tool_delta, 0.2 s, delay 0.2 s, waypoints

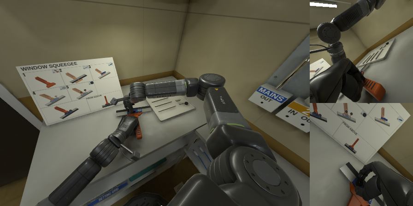R -120 465 442, 1 100 0, -54 1 84, 25, tips 16 27 124, 24 67 125, 7 67 125, -9 40 60, -21 40 54. L -59 469 335, 21 79 57, -27 61 -74, 0, tips 21 -44 80, 17 -47 124, 6 -44 74, -10 -40 66, -22 -39 60. Base. Head -39 36. Camera 1302, 5 67 74, 100 -8 0

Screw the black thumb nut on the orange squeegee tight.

R500500500500500423504t499497500i500501500m500501500r500501504l500500503 L499506507498499499500t501501500i501509496m500500501r500500501l500500500 B500500500
